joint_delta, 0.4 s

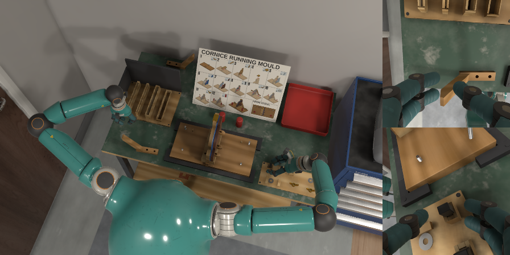R joints 61 103 -65 96 149 -63 11, 412 -372 49, 0 68 -73, 91 -30 -29, 44, tips 0 -31 146, 12 30 147, -12 30 146. L joints 122 98 -87 125 -72 86 -37, 396 303 177, 0 0 -100, 2 -100 0, 16, tips 0 17 146, 12 -16 147, -12 -16 147. Torso joints 412. Base. Camera -263 -248 1718, 41 15 -90, 28 -96 -3

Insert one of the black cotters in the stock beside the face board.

R500500500501500500501489t500509500i500491498m500500501 L500500500500500500500499t500499500i500500500m500501499 B500500500
